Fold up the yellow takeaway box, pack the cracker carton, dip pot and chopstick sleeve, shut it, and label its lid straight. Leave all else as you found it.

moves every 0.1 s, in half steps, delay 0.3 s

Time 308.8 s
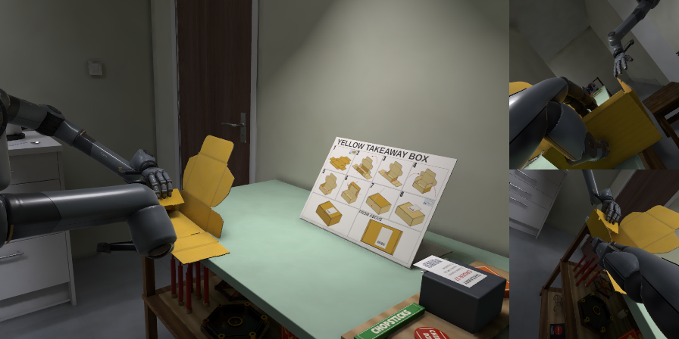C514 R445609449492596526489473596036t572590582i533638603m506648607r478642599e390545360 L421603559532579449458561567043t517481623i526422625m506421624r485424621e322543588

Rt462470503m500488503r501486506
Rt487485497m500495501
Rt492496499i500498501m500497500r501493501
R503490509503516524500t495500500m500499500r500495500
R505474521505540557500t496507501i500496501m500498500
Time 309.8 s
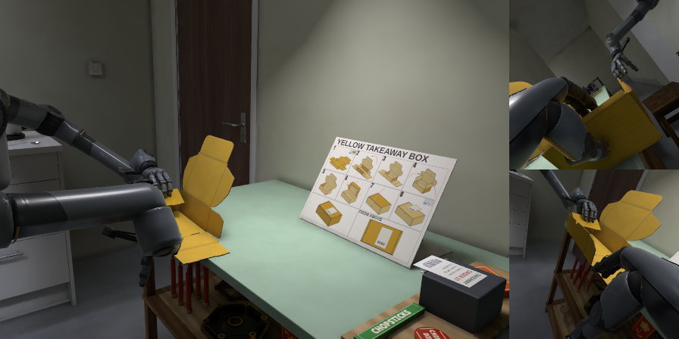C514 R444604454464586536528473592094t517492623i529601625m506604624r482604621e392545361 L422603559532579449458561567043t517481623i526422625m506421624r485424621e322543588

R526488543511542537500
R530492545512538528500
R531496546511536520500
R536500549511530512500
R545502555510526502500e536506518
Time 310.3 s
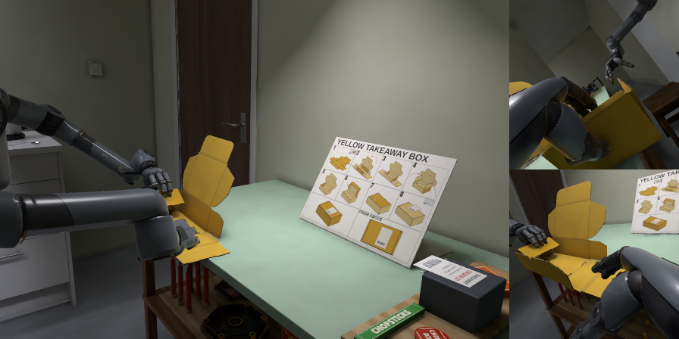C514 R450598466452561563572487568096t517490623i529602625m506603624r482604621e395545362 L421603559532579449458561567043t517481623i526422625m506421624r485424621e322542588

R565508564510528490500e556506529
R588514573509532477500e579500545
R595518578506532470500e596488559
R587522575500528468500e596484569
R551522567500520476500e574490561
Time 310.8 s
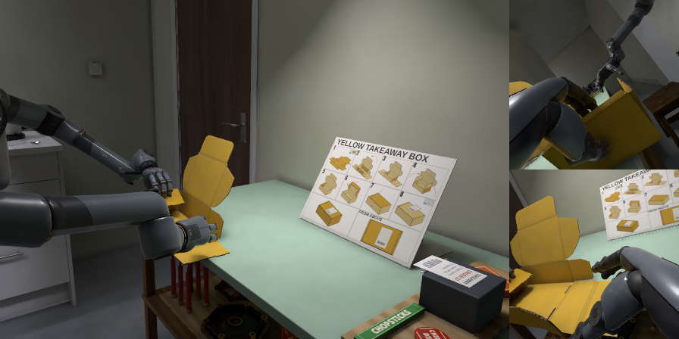C514 R466599484473552581589481541096t517490623i529602625m506603624r482604621e408547369 L421603559532579449458561567043t517481623i526422625m506421624r485424621e322543588

R512524557497510486500e547500547
R479524558e533508540
R462520566e530510540
R459518566e526514540
R462512561
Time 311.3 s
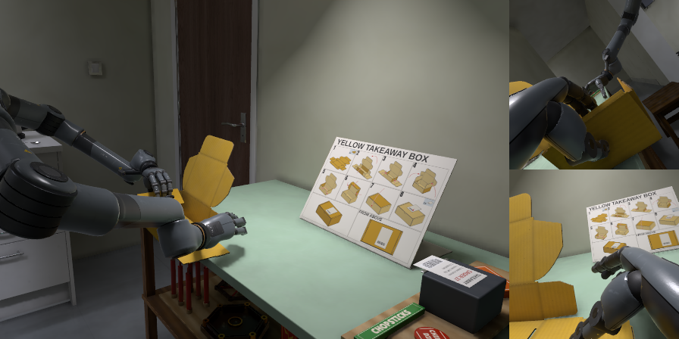C514 R476604502494553584590466528096t517490623i529602625m506603624r482604621e425547384 L422603559532580449458561567043t517481623i526422625m506421624r485424621e322542588

R466508557
R469504552
R475508539
R486510524
R492518512499500502500
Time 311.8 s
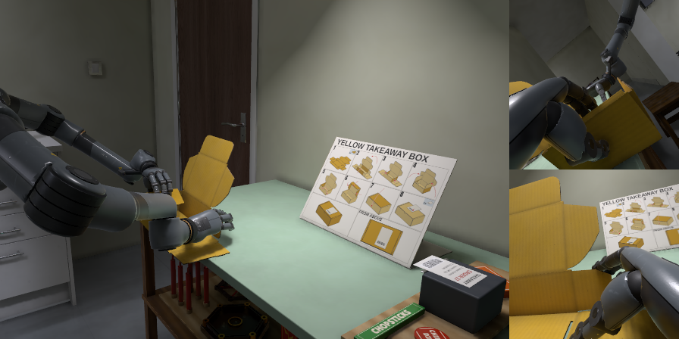C514 R467606516495553584590465527096t517490623i529604624m506603624r482604621e430551394 L422603559532580449458561567043t517481623i526422625m506421624r485424621e322543588

R495524504i500497501
R496526502
Rt498500500i499494502
Ri499493502
Rt497499499i500496501
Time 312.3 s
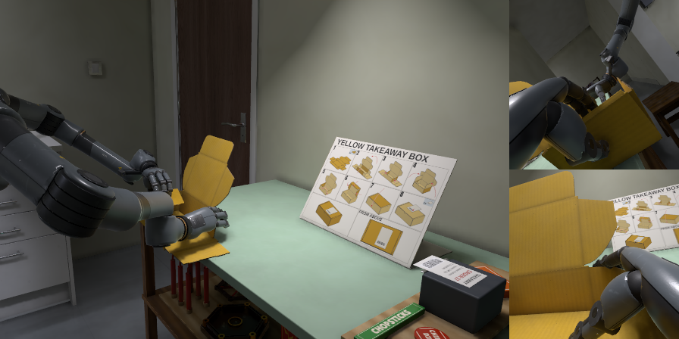C514 R465607521496553585590465527096t519490623i529607623m506603624r482604621e431552396 L421603559532580449458560567043t517481623i526422625m506421624r485424621e323543588

Rt497503501m500498501r500495500
R494522501t498507502i500494502m500497500 L505506496497500501500t500499500i500502500r500501500
R494518501t498506502i500495502m500498500 L507496493492500497500t500501500i500499500m500499500r500499500
Rt498502501i500496502 L509488487489500495500t500501500
Rt498499499i500497501m500501500 L510482482487502494500t501500500i500497500m500497500r500498500
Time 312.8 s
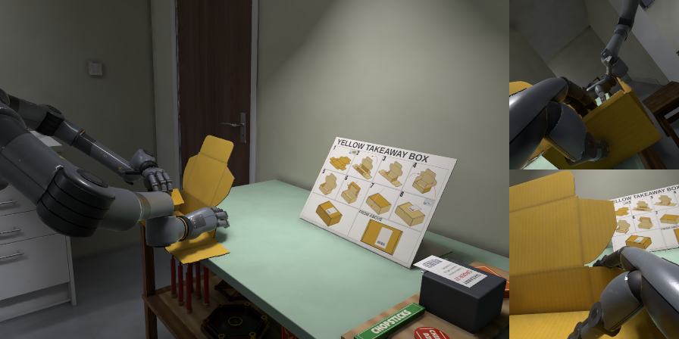C514 R465607521496554584589465527096t519490623i529607623m506602625r483601621e431552396 L421603559533580449457561567043t517481623i526422625m506421624r485424621e322543588

R494516501t498497499 L509484487t500498500i500497500m500497500r500497500
Ri500497501 L508492491495500497500t500497500i500496500m500496500r500496500
Rt498496499m500501500 Lt499503500i501490500m500491500r499490500
Lt499509500i502484499m500487500r499485500
Lt499512500i501485499m500487500r499486500
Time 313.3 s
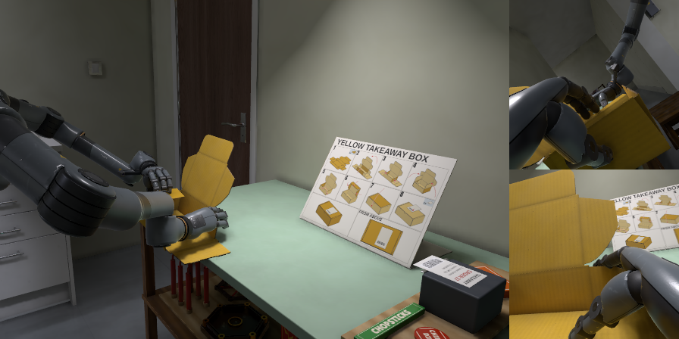C514 R465607521496554584590465527094t519494624i529608623m506601625r483599621e431552396 L422600557535574443460567563056t518491623i527419625m506418624r485421621e322544587

Rt499496499 Lt499511500i501493500r499491500
Li500499500m500497500
Lt500501500m500499500
L501500503t501497501i500502500m500501500r500502500
L499498502t501492502i500503501m500502500r500499500
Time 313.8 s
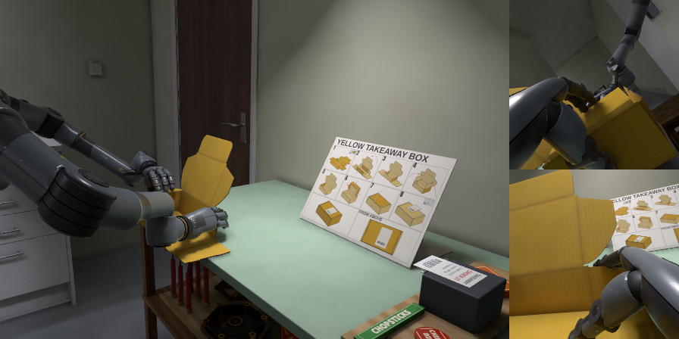C514 R465607521496553584590465527096t519493624i529608623m506602625r483599621e431552396 L423600556536574442460568562088t516507623i528402624m506402625r483404621e322545587

Lt500491502i500504501r500505500
Rt498497499 L500500500m500502500
Lt500494501
Ri500498501
Rm500501500 Li500501500
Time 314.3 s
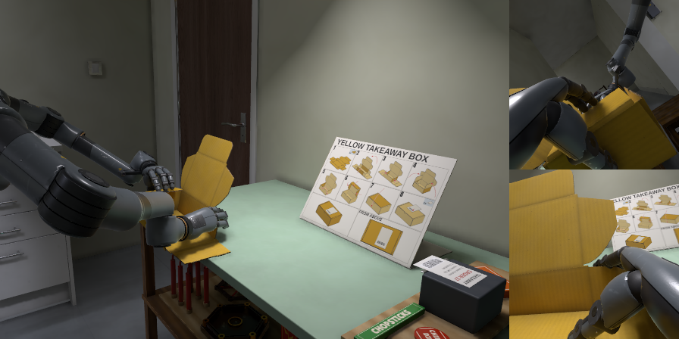C514 R465607521496554584590465527096t519492624i529608623m506602625r483599621e431552396 L423600556536573442460568562081t516503624i528406625m506404625r483407621e322544587

Ri500496501m500493500r501493500 Lr500501500
Rm500488501r501488501
Ri499488504m500488501r501488501 Lt500497500
Ri499488503m500488500r501489500
Ri499488503m500488499r501489499 Lt500498500i500499500
